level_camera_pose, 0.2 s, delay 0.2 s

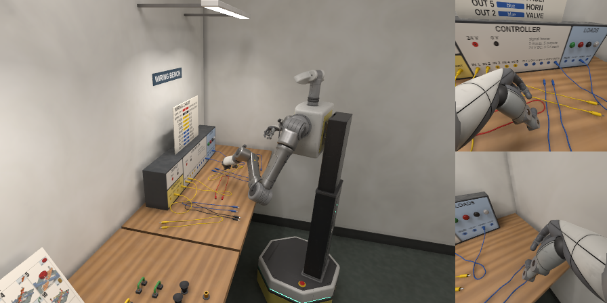R 330 749 2190, -55 80 -25, -41 0 91, 12, tips 16 31 123, 18 71 124, 7 47 80, -11 43 71. L 39 824 1774, 16 81 56, 98 -5 -21, 12, tips 16 -31 122, 18 -71 123, 7 -47 80, -11 -43 71. Base. Camera 932, 1 37 93, 100 -2 0
R582687797445580475459500591012t500500500i500500500m500500500r500500500 L510706694516581556598495479012t500500500i500500500m500500500r500500500 B500500500

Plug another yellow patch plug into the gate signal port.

R582687797445580475458500591012 L520707721532580551587497450012t500499500m500500499r500500499
